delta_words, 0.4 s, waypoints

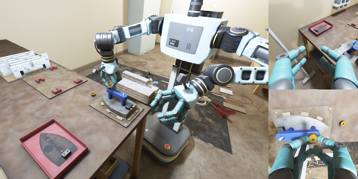R -96 367 578, 7 99 9, -79 0 61, 19, tips 19 -18 130, 19 17 130, -19 4 126, -19 -6 126. L 104 312 325, -79 57 -22, -27 0 96, 39, tips 19 28 131, 19 -28 131, -19 -28 131, -19 28 131. Base. Camera 491, 3 57 82, 100 -5 0

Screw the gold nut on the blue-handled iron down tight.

R right 6 near 8 cw 35 close 16t500519492i500472485m500486492r500514492 L right 0 tipaway 0 open 1i500500500m500500499r500500500 B500501500
